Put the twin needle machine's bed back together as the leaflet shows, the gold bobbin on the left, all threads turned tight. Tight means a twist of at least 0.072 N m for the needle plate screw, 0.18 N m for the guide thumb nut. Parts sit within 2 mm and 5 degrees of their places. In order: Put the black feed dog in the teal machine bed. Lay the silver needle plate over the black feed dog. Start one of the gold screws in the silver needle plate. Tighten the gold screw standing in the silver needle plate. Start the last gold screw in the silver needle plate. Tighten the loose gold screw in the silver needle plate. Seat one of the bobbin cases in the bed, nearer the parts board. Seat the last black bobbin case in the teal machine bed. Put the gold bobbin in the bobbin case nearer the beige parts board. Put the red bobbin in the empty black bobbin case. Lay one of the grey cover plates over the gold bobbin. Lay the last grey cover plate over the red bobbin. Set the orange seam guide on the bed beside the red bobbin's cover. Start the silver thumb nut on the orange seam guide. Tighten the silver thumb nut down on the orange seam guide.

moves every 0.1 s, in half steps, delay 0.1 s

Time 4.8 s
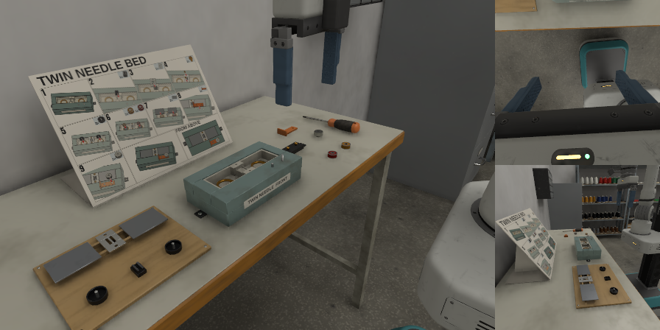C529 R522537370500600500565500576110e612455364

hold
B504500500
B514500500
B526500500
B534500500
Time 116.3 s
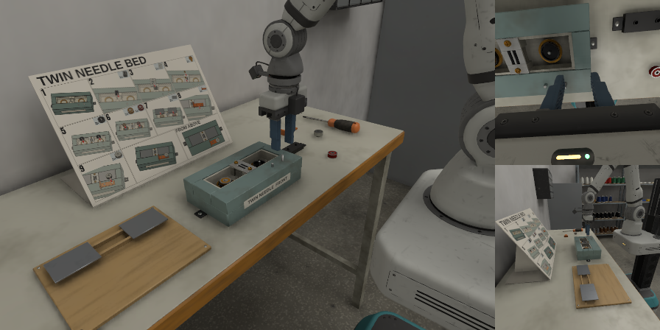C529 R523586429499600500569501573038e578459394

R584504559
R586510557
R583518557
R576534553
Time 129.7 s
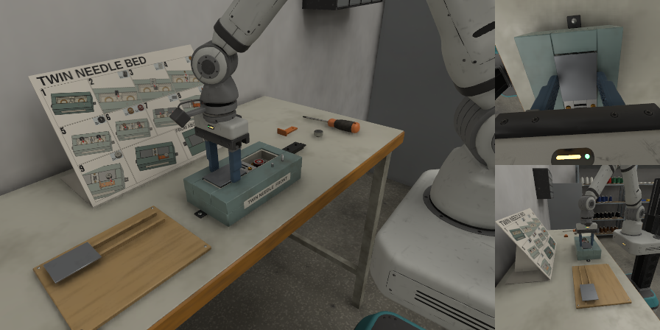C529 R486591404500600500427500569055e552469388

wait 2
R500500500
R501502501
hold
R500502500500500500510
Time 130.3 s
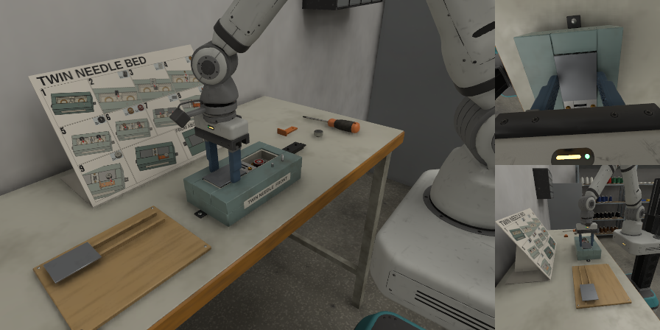C529 R486591404500600500427500569055e552469389

R500500500501500501505
hold
R500500500500500500500
hold
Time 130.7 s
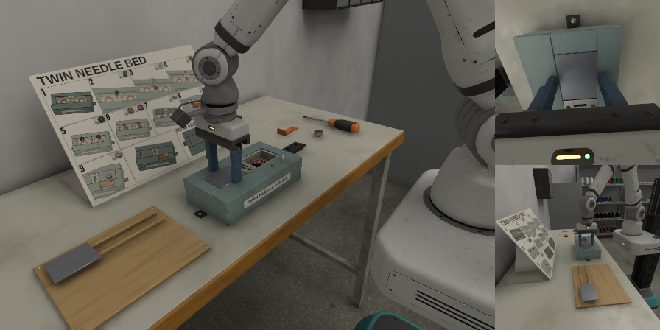C529 R486591404500600500427500569060e552469388

hold
R499486499
R492472494
R472470477
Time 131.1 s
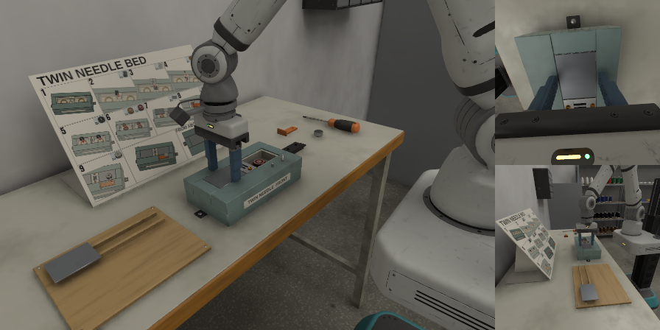C529 R485588403500600500427500569060e553468388

R448480460
R430490445
R420496437500500500508
R417500434
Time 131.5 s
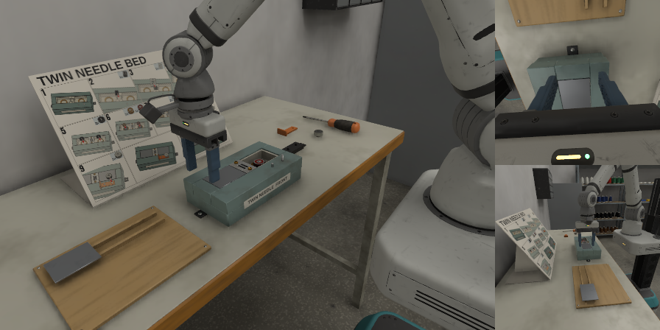C529 R472585393500600500427500569060e546472384

R416502436
R416502436
R417500434
R416500433
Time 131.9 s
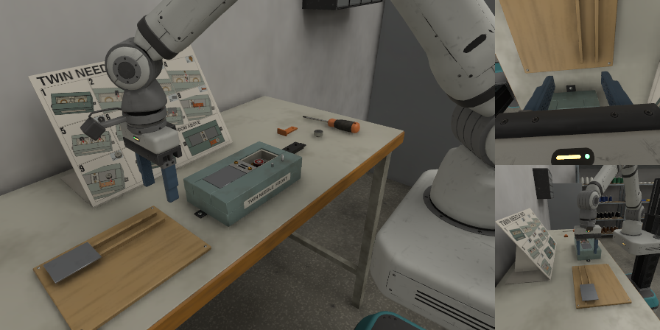C529 R453586379500600501427500569068e534481378

R416502436
R416506436
R419512436
R423524437
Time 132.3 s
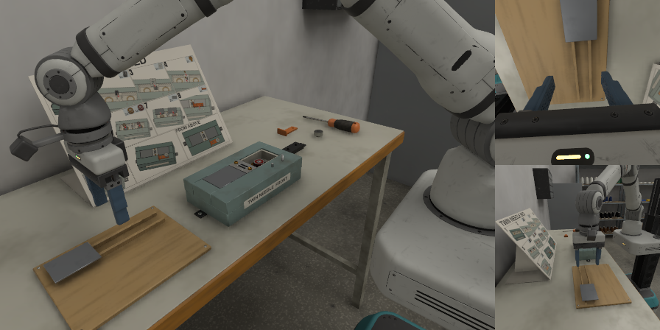C529 R435587364500600501427500569068e521495371

R430536445
R450544462
R470546478
R488534492
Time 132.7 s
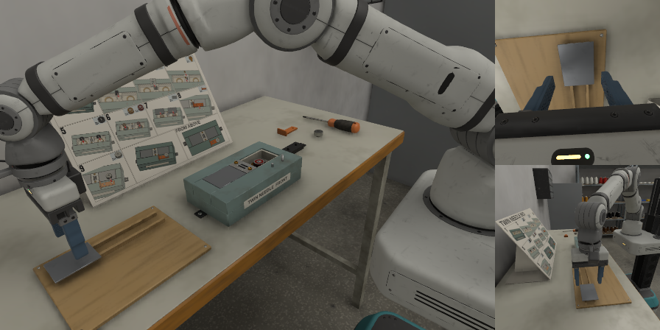C529 R424596356500600501427500569068e512510366

R496522498
hold
hold
hold
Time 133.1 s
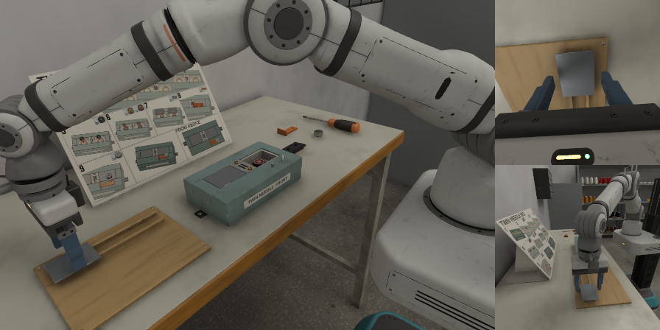C529 R424599355500600500427500569068e511512366

R500500500
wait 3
R501506499
R501514499
R501516499
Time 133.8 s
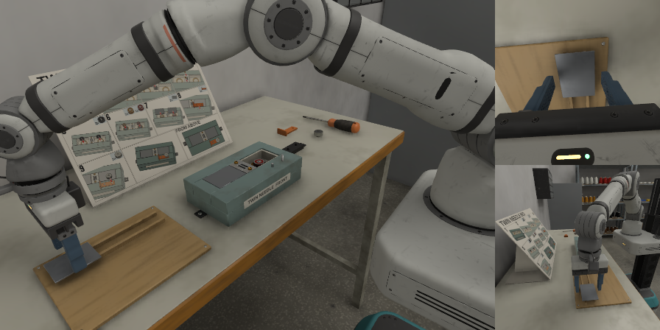C529 R424600355500600500427500569068e511513366

R501512499
hold
hold
R500500500500500500460
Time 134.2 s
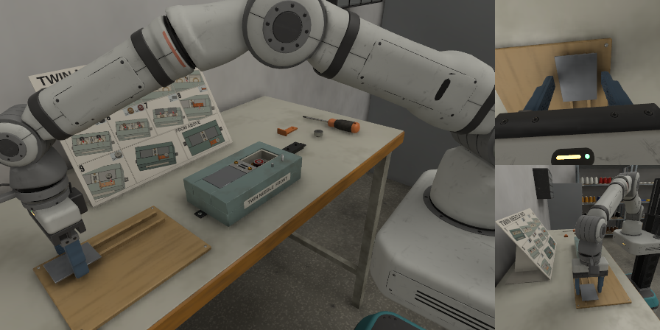C529 R424602355500600500427500569068e511513366

R500500500500500500460
R500500500500500500460
R500498500500500500460
R501498501500500500490
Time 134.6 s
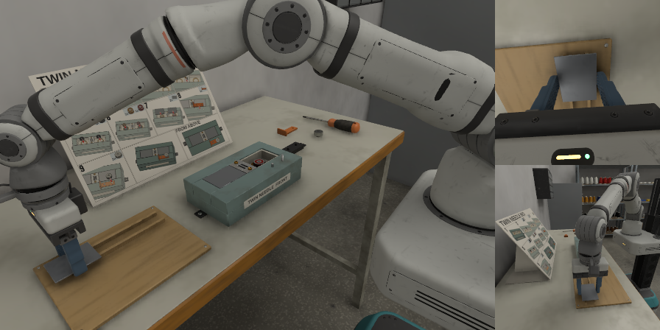C529 R424602355500600500427500569055e511513366

R500498500500500500490
R500498500500500500490
R500500500
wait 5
R501484501
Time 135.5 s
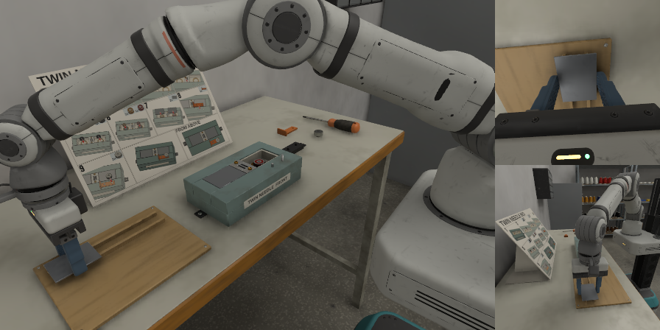C529 R424602355500600500427500569055e511513366

R505466503
R520446517
R538438531
R557444549
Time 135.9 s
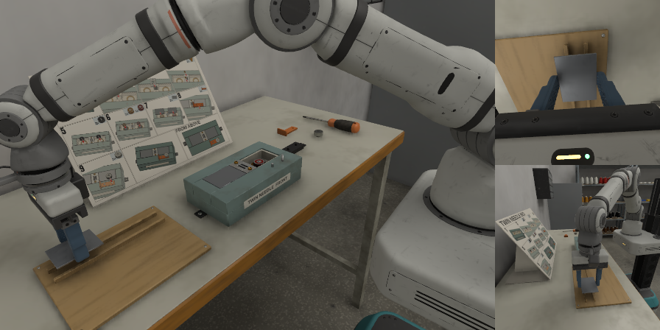C529 R428592359499600500427499569055e516504368

R573458561
R581474570
R584484570
R585492572
